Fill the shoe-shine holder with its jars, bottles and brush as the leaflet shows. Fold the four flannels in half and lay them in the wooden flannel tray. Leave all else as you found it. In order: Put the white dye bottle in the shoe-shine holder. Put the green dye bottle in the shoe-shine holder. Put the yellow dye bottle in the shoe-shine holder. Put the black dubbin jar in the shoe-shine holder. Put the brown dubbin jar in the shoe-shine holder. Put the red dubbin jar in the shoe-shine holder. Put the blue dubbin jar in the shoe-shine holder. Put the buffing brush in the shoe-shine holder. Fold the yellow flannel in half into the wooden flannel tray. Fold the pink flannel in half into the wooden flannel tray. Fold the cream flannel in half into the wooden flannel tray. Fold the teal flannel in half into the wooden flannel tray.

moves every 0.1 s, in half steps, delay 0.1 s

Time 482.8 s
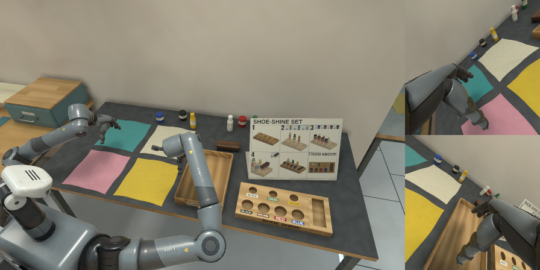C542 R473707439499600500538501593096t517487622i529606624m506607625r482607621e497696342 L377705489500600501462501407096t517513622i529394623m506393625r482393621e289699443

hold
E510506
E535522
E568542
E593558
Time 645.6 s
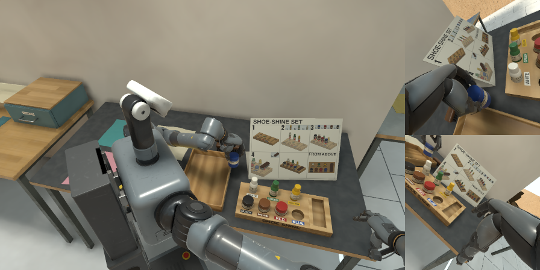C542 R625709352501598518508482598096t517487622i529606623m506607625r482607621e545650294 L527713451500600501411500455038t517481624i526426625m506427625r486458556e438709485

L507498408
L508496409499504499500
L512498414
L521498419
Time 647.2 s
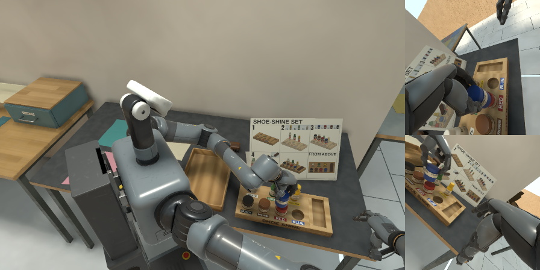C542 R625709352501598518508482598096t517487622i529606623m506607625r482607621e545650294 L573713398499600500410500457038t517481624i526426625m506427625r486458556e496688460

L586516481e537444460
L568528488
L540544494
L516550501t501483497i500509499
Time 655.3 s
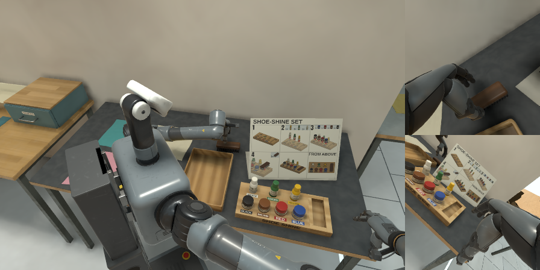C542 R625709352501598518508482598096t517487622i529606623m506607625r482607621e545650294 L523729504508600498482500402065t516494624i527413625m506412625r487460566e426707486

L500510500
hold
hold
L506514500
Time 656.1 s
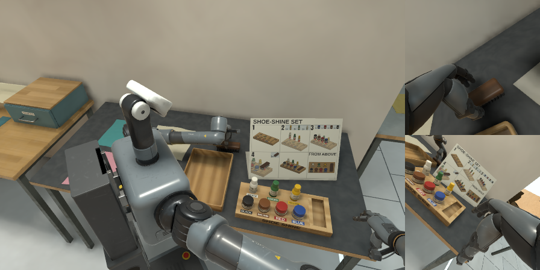C542 R625709352501598518508482598096t517487622i529606623m506607625r482607621e545650294 L524738504508600498482500402064t516493624i527413625m506413625r487460566e426709485

L499518501t500499500m500502500r500500501
L499508499t500501500i500498500
Lt500495500i500501500m500503500r500500499
Lt500501500i500500499m500499500r500499500
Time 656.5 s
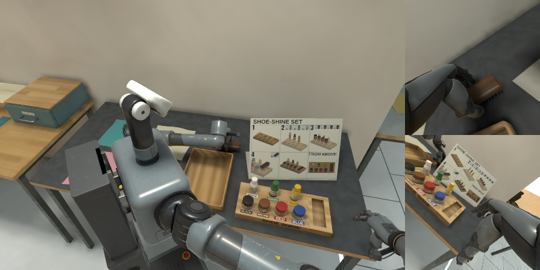C542 R625709352501598518508482598096t517487622i529606623m506607625r482607621e545650294 L525742504509600498482500402059t517490624i527414625m506416625r487460567e425709484

Lt500499500i500499500m500501500
Lt500492499i500503500m500505499r500500499
Lt500496500i500505500m500505500r500501500
Lt500496500i500504500m500505500
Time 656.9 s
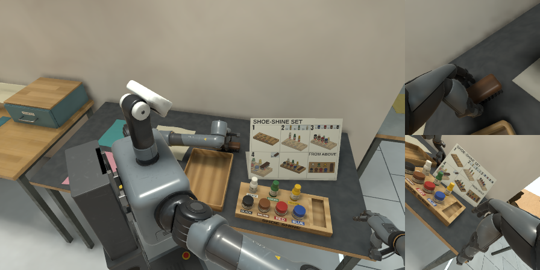C542 R625709352501598518508482598096t517487622i529606623m506607625r482607621e545650294 L525742504509600498482500402052t517485624i527415625m506419624r487460566e425709484

Lt500497500i500504499m500504500r500500501
Li500505500m500505500
Lm500499500
Lt500502500i500505500
Li500505500
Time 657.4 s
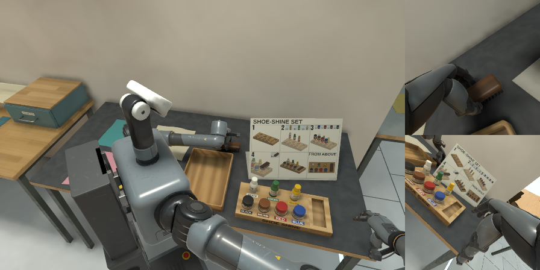C542 R625709352501598518508482598096t517487622i529606623m506607625r482607621e545650294 L525742504509600498482500402044t517483624i526422625m506423625r487460567e425709484

Lt500496500i500502500m500503500
Lt501487498i500504499m500507499r500500497
Lt502479496i500507499m500510498
Lt502479496i499508499m500509498r500500497
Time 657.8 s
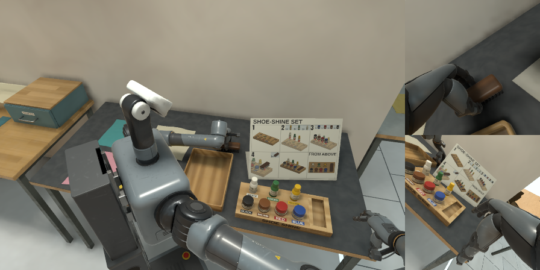C542 R625709352501598518508482598096t517487622i529606623m506607625r482607621e545650294 L525742504509600498482500402043t517483624i526424625m506423625r487460566e425709484

Li499510499m500510498r500500497
Li499511498m500511497r500500497
Lr500500497
Lr500500497
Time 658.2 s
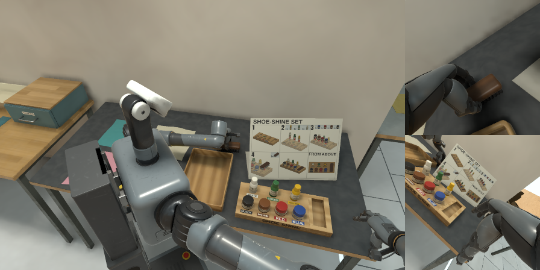C542 R625709352501598518508482598096t517487622i529606623m506607625r482607621e545650294 L524742504509600498482500402041t517481624i526424625m506424625r487460562e425709484

L500496500
L499480501t501480496r500499497
L499458501
L494438500500504500500
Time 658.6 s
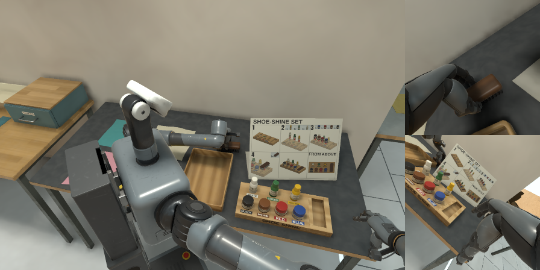C542 R625709352501598518508482598096t517487622i529606623m506607625r482607621e545650294 L524741504509600498482500402041t517481624i526424625m506424624r487460559e426709485

L490426496500510500500r500499499
L480424486500518500500e485478518
L469426475500524500500e472476517
L467438465500526500500e469480509
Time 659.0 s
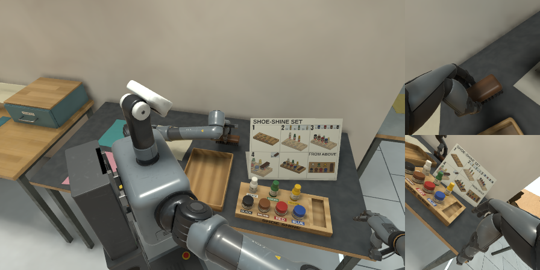C542 R625709352501598518508482598096t517487622i529606623m506607625r482607621e545650294 L522726503509600498475500403041t516481624i526424625m506424624r487458557e424706488

L476454456500526500500
L486464449500528500500
L494474443500530500500
L503478438500530500500
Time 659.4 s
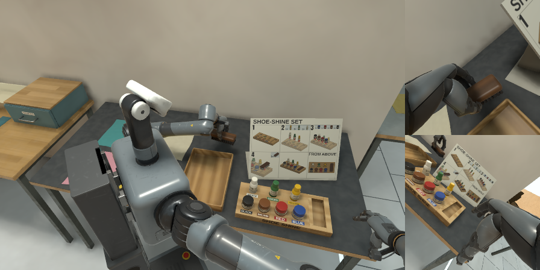C542 R625709352501598518508482598096t517487622i529606623m506607625r482607621e545650294 L517715493508600496456500410041t516481624i526424625m506424624r487458557e419703489

L508482432499528501500
L513484428499528501500e542550466
L518484425500530500500t503480496r500499499e563596416
L520486426500530500500e568590404
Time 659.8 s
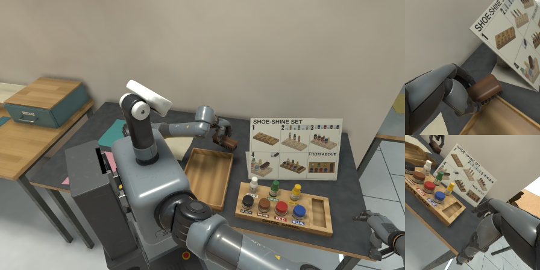C542 R625709352501598518508482598096t517487622i529606623m506607625r482607621e545650294 L518711479507600495437500422041t516481624i526424625m506424624r487458557e423707486

L521488428500528500500e559558426
L522492432500526500500e547526462
L527492436500526500500
L534494438500524500500
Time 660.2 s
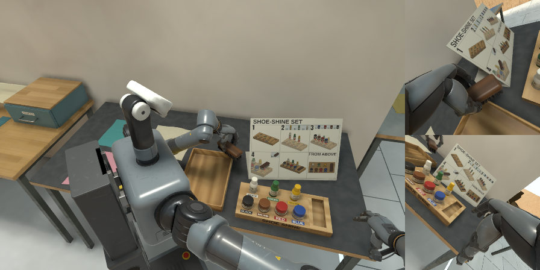C542 R625709352501598518508482598096t517487622i529606623m506607625r482607621e545650294 L523709463505600494422500437041t517481624i526424625m506424624r486457556e435720471

L539494435499522499500
L545494435499520499500
L549494436500520500500
L552496439499520501500
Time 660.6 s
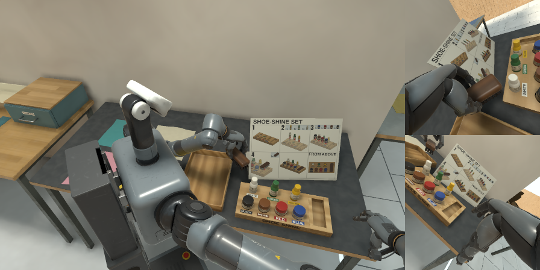C542 R625709352501598518508482598096t517487622i529606623m506607625r482607621e545650294 L531708449504600493413500451041t517481624i526424625m506424624r486457556e446719470

L555496439497520500500
L556498443499520499500
L559498446500520497500
L561498450499522499500
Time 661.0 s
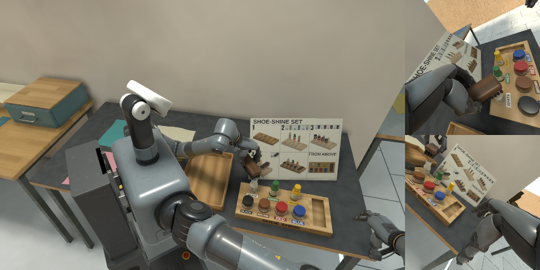C542 R625709352501598518508482598096t517487622i529606623m506607625r482607621e545650294 L543707436503600492406500465041t517481624i526424625m506424624r486457556e459717467

L561498453499522499500
L564498456499522499500
L565500457500520500500
L565500457499520499500
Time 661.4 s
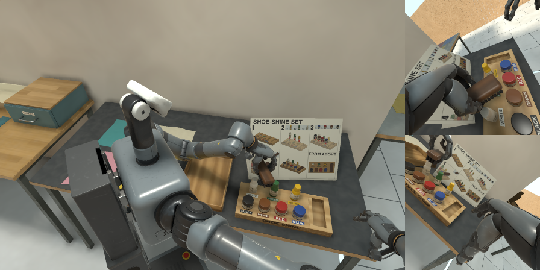C542 R625709352501598518508482598096t517487622i529606623m506607625r482607621e545650294 L557707425501600492402500481041t517481624i526424625m506424624r486457556e470713464

L568500457499522499500e547468490
L569500459500522497500e550454507
L571500463500522497500e550450507
L569502467499520499500e547452498
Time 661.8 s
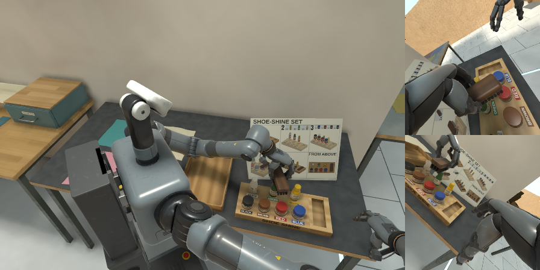C542 R625709352501598518508482598096t517487622i529606623m506607625r482607621e545650294 L571707416500600492400499497041t517481624i526424625m506424624r486457556e481705462

L569502464499520499500e547444498
L572502464499518499500e550432501
L576506469499516499500e549426496
L579514469499514499500e548422486
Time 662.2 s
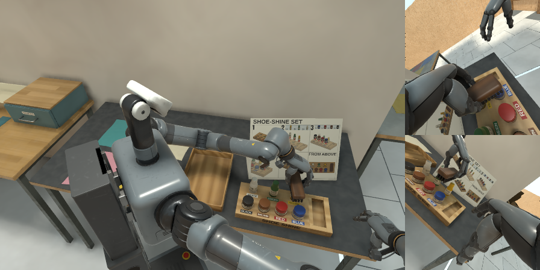C542 R625709352501598518508482598096t517487622i529606623m506607625r482607621e545650294 L587708408498600492401499512041t517481624i526424625m506424624r486457556e492692461

L581518470499512499500e547430467
L576524474499510499500e538450448
L565530477497510497500
L548538483500508497500
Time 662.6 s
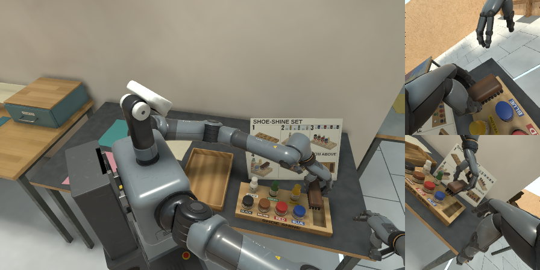C542 R625709352501598518508482598096t517487622i529606623m506607625r482607621e545650294 L603712402497600492402499522041t517481624i526424625m506424624r486457556e502678454

L531546489500504497500
L518556493499502499500
L513562496e504498476
L507556499e504494487
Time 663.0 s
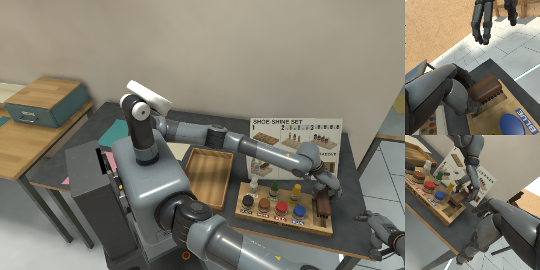C542 R625709352501598518508482598096t517487622i529606623m506607625r482607621e545650294 L611721398497600492403499526041t517481624i526424625m506424624r486457556e505676443

L503540500e501496496
L500522500
hold
L500500500
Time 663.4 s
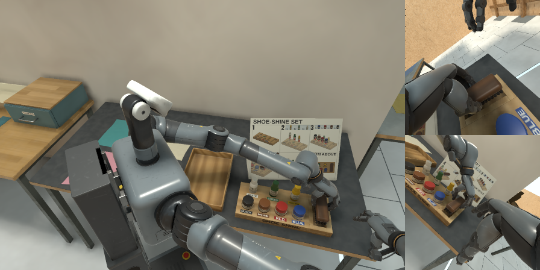C542 R625709352501598518508482598096t517487622i529606623m506607625r482607621e545650294 L612731398497600492403500526041t517481624i526424625m506424624r486457556e506675440

hold
hold
L500502503
L501506504e501494501
L501510504e503492500
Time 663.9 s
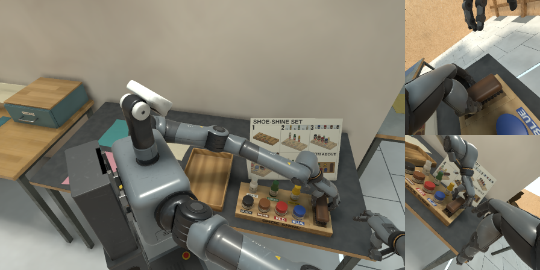C542 R625709352501598518508482598096t517487622i529606623m506607625r482607621e545650294 L612731398498600492403500526041t517481624i526424625m506424624r486457556e506676440

L501510504e501494499
L499512501e501498499
L499512499500502500500e497498497
L500514500e500496494
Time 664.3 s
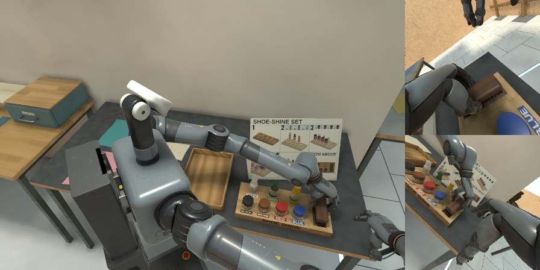C542 R625709352501598518508482598096t517487622i529606623m506607625r482607621e545650294 L613734399498600492403500526041t517481624i526424625m506424624r486457556e506674440

L500514500e500498494
L500514500e500500494
L499512499e500498494
L497510500e503498497
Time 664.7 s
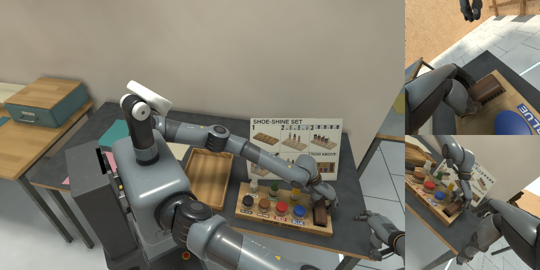C542 R625709352501598518508482598096t517487622i529606623m506607625r482607621e545650294 L613737399498600492404500527041t517481624i526424625m506424624r486457556e506674439

L499508501e501496496
L500506500e501496496
L500504500e503496497
hold
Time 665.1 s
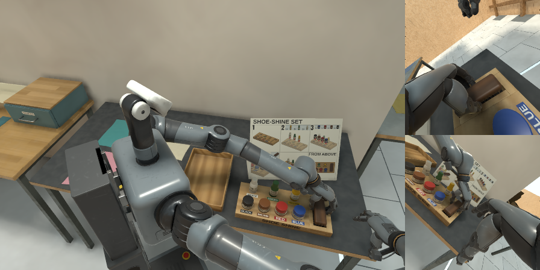C542 R625709352501598518508482598096t517487622i529606623m506607625r482607621e545650294 L613739399498600492404500527041t517481624i526424625m506424624r486457556e507673438

Lt501480496i500509499m500509498
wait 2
Lt500490498i500505499m500505499
Lt501500500i500501500m500501500
L500502500t500501500i500499500m500499500
Lt500501500i500498500m500498500
Lt500502500i500498500m500498500
Lt500502500i500497500m500497500
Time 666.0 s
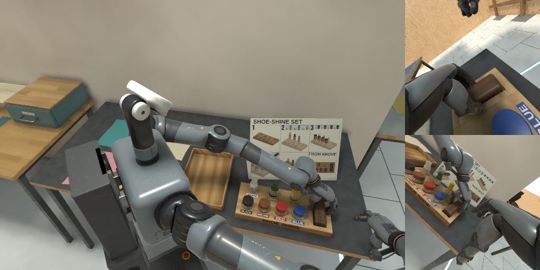C542 R625709352501598518508482598096t517487622i529606623m506607625r482607621e545650294 L613739399498600492404500527045t517484624i526422625m506422624r486457556e507673437

Lt500510500i501492500m500491500r500501504
Lt500508500i501494500m500489500r500503506
Lt500506500m500490500r500502507
Lm500493500r500501506
Lr500500505
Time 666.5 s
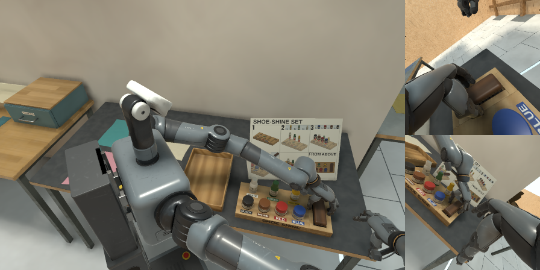C542 R625709352501598518508482598096t517487622i529606623m506607625r482607621e545650294 L613739399498600492404500527061t517492624i527415625m506413624r487460562e507673437

hold
Lm500499500
Lm500501500
hold
L500488500m500502501
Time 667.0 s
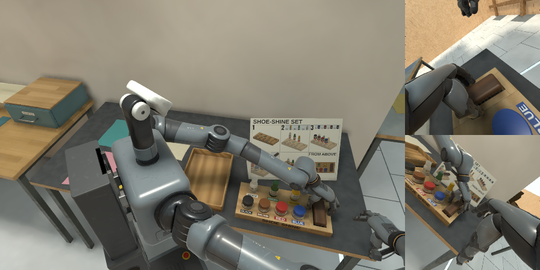C542 R625709352501598518508482598096t517487622i529606623m506607625r482607621e545650294 L613739399498600492404500527063t517492624i527415625m506410624r487460566e507673437

L499470501m500503501e509474520
L497450500t500499500m500504500e509460531
L496434501503498500500t500495500i500503500m500502500
L489426500507498499500t500498500i500501500m500502500
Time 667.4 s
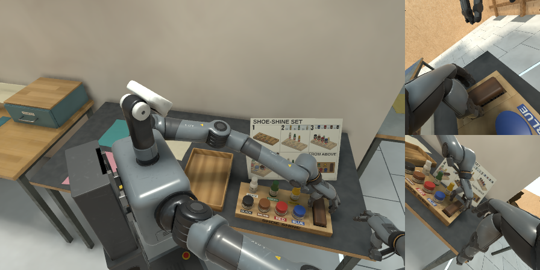C542 R625709352501598518508482598096t517487622i529606623m506607625r482607621e545650294 L613733399498600492404500527062t517492624i527415625m506413625r487460566e507668441

L480422500510500499500t500497500i500502500m500502500
L470426502510500499500t500492500i500505500m500506500r500500498
L466434506507500499500t500501500i500501500m500501500r500500501e490454550
L459442510504500499500t500495500i500503500m500503500r500500499e486456554
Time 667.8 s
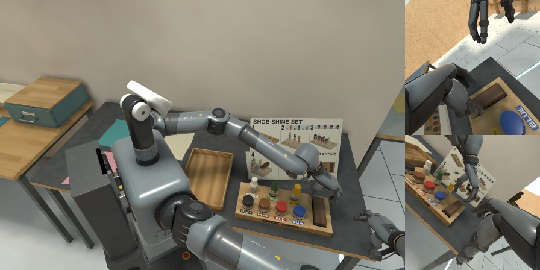C542 R625709352501598518508482598096t517487622i529606623m506607625r482607621e545650294 L609717399500600498403500526055t517488624i527418625m506416625r487459566e507659451

L453450513t500502500i500499500r500500501
L456462513t500499500i500501500m500501500
L465476510t500501500m500502500
L477486506
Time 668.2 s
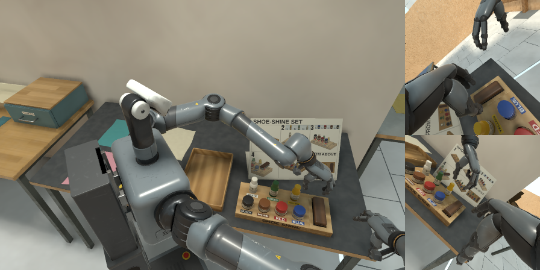C542 R625709352501598518508482598096t517487622i529606623m506607625r482607621e545650294 L600706401501600500403501526051t517486624i527419625m506418625r487460566e503651463

hold
hold
L500500500
hold
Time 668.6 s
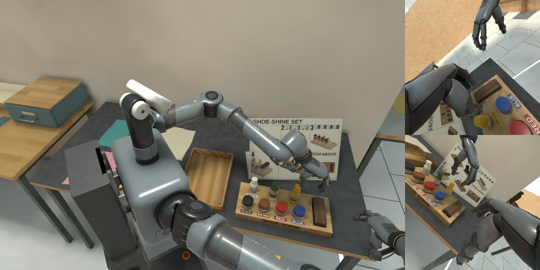C542 R625709352501598518508482598096t517487622i529606623m506607625r482607621e545650294 L597704402500600500403500526050t517486624i527420625m506420625r487460566e502650465

B497500500
B487500500
B472500500
B458500500
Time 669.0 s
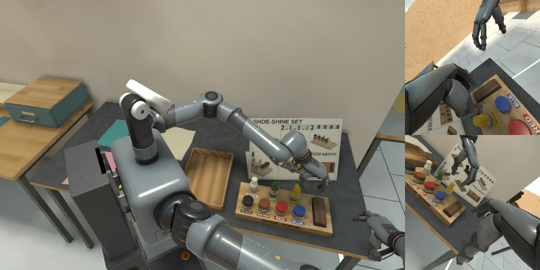C542 R624710352501598517508483598096t517487622i529606623m506607625r482607621e543650293 L596705402500600500403500526050t517486624i527420625m506420625r487460566e500650464

B449500500
B443500500
B439500500
B441500500
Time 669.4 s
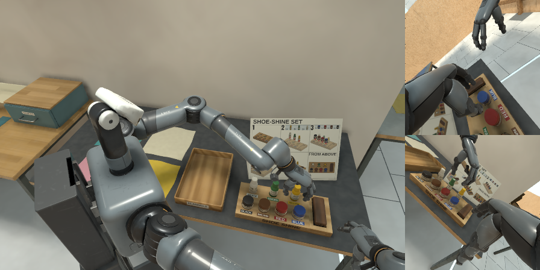C542 R604709342501598518508482598096t517487622i529606623m506607625r482607621e524650283 L576704391500600500403500526050t517486624i527420625m506420625r487459566e482650455

B446500500
B456500500
B467500500
B482500500
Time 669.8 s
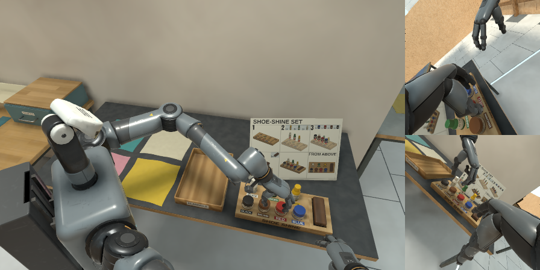C542 R583709331501598518508482598096t517487622i529606623m506607625r482607621e503650273 L556704381500600500403500526050t517486624i527420625m506420625r487459566e461650444

B494500502
B501500511
B501500524
L499500504 B500500539
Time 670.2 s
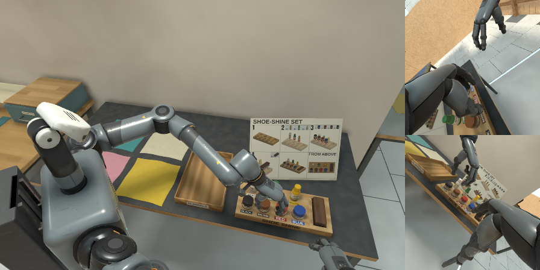C542 R580709330501598518507482598096t517487622i529606623m506607625r482607621e500650272 L552704380500600500403500525050t517486624i527420625m506420625r487459566e456650443

R494494506 B500500550
L493496504500498500500 B500500560
B500500566
L502502503 B500500573
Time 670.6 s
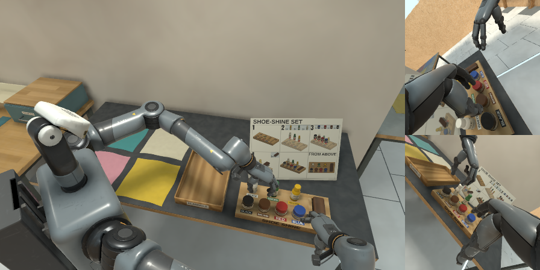C542 R581709357499598518494482598096t517487622i529606623m506607625r482607621e510650287 L546704402500600500401500511050t517486624i527420625m506420625r487459566e443650451

R501500502 B500500576
B500500577
B500500575
B500500571
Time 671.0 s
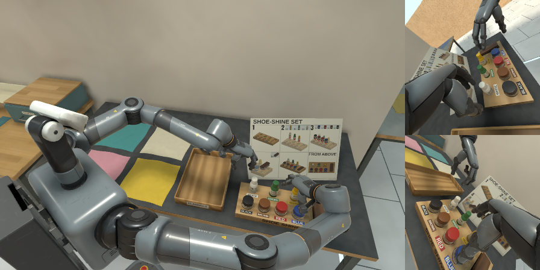C542 R576709398495598517472482594096t517487622i529606623m506607625r482607621e522650314 L531705434500600500401500488050t517486624i527420625m506420625r487459566e420650459

R499500498 B500500564
B500500555
R501500496 B500500545
L501498496 B500500534
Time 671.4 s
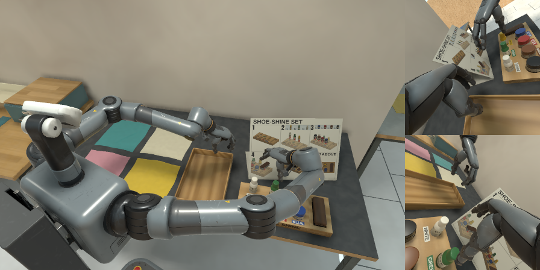C542 R563709432492598515454483587096t517487622i529606623m506607625r482607621e527650340 L513705459500600500405500469050t517486624i527420625m506420625r487459566e399650461

B500500520
R501500496
R503500493 L504500497500502500500
R503500495
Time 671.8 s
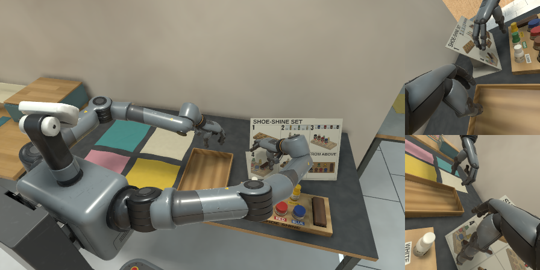C542 R557709444491598515448483584096t517487622i529606623m506607625r482607621e527650349 L505704467500600500407500462050t517486624i527420625m506420625r487459566e391650461

hold
hold
hold
hold
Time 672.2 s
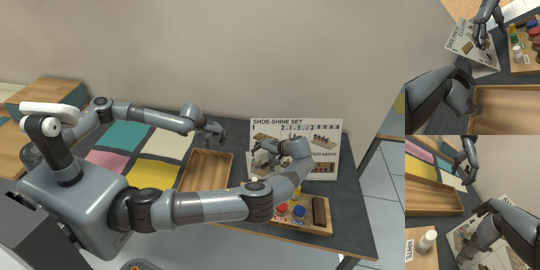C542 R558709442491598515448482584096t517487622i529606623m506607625r482607621e527650348 L506704466500600500407500464050t517486624i527420625m506420625r487459566e392650461

Rr500498500
Rr502475501
Rr505445485
Rr505440460
